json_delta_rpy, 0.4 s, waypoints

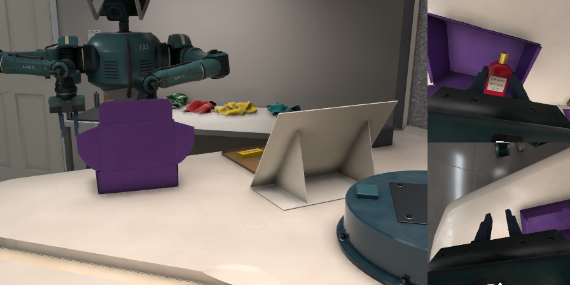R 360 -224 142, 0 1 -100, 1 100 1, 30. L 497 16 107, 0 0 -100, -1 100 0, 45. Base. Camera 2005 -180 542, -93 25 -27, 26 96 -1

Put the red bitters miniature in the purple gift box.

{"right": {"position": {"x": 0.0, "y": -0.1, "z": 0.1}, "rotation": {"roll": 0.1, "pitch": 0.0, "yaw": 0.0}}, "left": {"position": {"x": 9.0, "y": -108.9, "z": -1.1}, "rotation": {"roll": 0.0, "pitch": -0.2, "yaw": -0.6}, "grip": 0.32}}
